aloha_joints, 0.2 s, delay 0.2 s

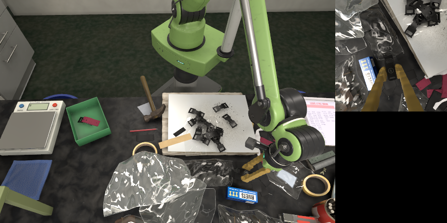R joints -59 39 129 -9 95 122, 461 620 802, 8 -15 -99, -90 -45 0, 21. Torso joints 135. Camera 814 579 1510, -41 -38 -83, -68 73 1
[-1.031, 0.674, 2.259, -0.160, 1.652, 2.136, 0.22, 0.135]

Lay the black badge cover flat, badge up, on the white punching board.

[-1.031, 0.665, 2.250, -0.161, 1.651, 2.135, 0.21, 0.135]
